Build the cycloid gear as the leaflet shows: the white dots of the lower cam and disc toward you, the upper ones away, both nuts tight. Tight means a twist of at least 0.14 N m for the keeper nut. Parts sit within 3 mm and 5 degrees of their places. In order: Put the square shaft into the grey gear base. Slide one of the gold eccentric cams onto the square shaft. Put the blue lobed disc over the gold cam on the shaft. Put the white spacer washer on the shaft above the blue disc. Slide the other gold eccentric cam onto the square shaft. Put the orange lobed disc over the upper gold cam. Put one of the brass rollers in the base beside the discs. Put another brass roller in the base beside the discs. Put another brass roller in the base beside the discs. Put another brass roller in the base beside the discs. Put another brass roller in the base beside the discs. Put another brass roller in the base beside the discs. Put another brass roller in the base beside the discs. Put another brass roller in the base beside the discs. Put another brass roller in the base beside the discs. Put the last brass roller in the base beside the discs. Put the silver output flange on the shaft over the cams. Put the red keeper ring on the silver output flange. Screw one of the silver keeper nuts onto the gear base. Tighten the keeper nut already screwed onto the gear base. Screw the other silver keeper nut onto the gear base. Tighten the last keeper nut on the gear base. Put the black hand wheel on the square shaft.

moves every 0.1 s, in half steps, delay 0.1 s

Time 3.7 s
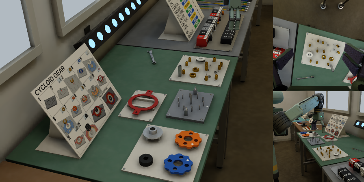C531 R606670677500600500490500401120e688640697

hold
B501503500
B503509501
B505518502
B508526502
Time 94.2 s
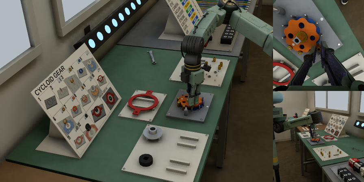C531 R547711580500600500550500413011e593645658

R500520500
R500514500
R500506500
hold
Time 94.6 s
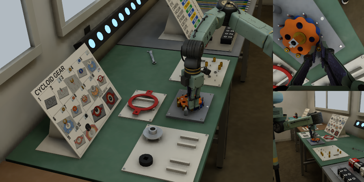C531 R547714580500600500550500413011e592648658

hold
R500500500500502500514
R500500500500502500507
hold
hold
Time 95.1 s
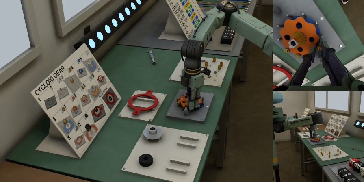C531 R547714580500600500549500413018e592648658

R500494500
R500482500
R500462503e509474498
R501440504
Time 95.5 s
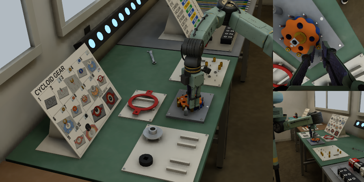C531 R547712580500600500549500413019e593647658

R509438516500500500506
R520452538
R532474565
R543490587e590508550
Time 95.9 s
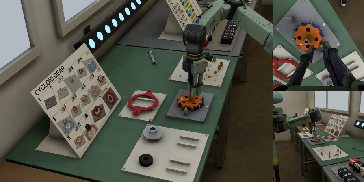C531 R550700586500600500549500413025e599642660

R548498596e603514549
R548500599e606520544
R549500600e608526537
R550500602e611526529
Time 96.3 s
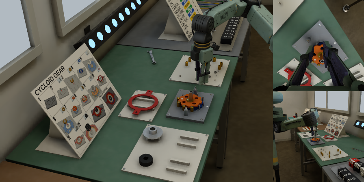C531 R561699607500600500549500413025e621645671

R550500602e611524519
R549500600e606524510
R549502603e603528504
R548500599e597522496
